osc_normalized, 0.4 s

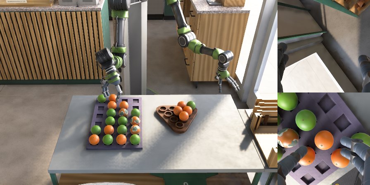R 428 -543 857, 5 -17 -98, -97 -26 -1, 61, tips 0 -39 145, 12 39 147, -12 39 147. L 687 221 704, 57 0 -82, -82 0 -57, 126, tips 0 75 145, 12 -74 147, -12 -74 147. Camera 1500 -1181 1781, -64 50 -59, 62 79 -1

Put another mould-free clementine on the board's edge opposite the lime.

[0.004, -0.006, -0.222, -0.001, 0.020, -0.015, 0.02, 0.000, 0.000, 0.000, 0.000, 0.000, 0.000, 0.000, 0.000, 0.000, 0.000, 0.000, 0.000, 0.000, 0.000, 0.000, -1.00, 0.000, 0.000, 0.000, 0.000, 0.000, 0.000, 0.000, 0.000, 0.000]
